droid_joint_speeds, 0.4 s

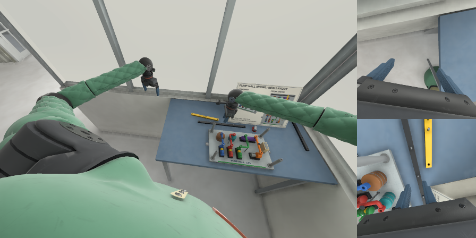R joints 79 23 -102 93 78 -74 -39, 758 23 82, -1 0 -100, 93 36 -1, 30. L joints 19 68 -22 105 70 -94 22, 658 590 169, 0 0 -100, 0 -100 0, 110. Torso joints 801. Base. Camera 130 45 754, 54 31 -78, 50 -87 0

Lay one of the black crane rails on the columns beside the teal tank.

[-0.07, -0.05, -0.02, -0.10, -0.05, 0.05, -0.04, 0.73, 0.00, 0.00, 0.00, 0.00, 0.00, 0.00, 0.00, 0.00, 0.001, 0.000, 0.000, 0.000]
